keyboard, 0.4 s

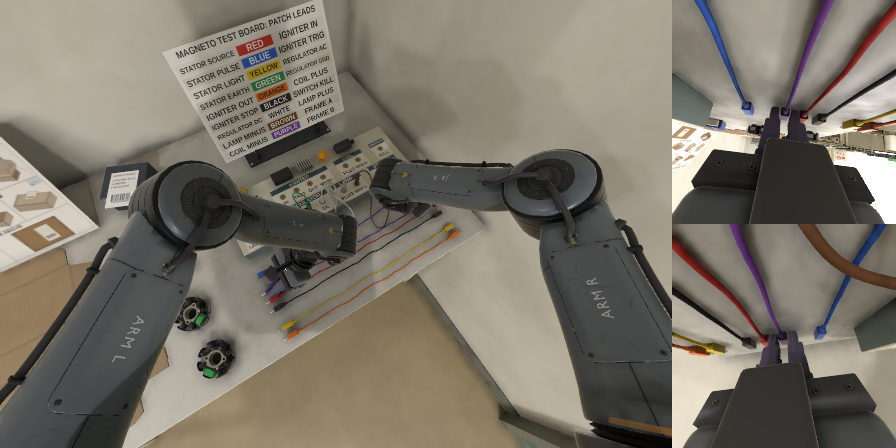R 268 715 388, 56 74 36, -54 0 84, 15. L -164 715 133, -58 74 -33, 50 0 -87, 15. Base. Head -3 66. Camera 734, 0 92 40, 100 0 0

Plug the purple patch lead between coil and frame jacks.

R> x15 L> x15
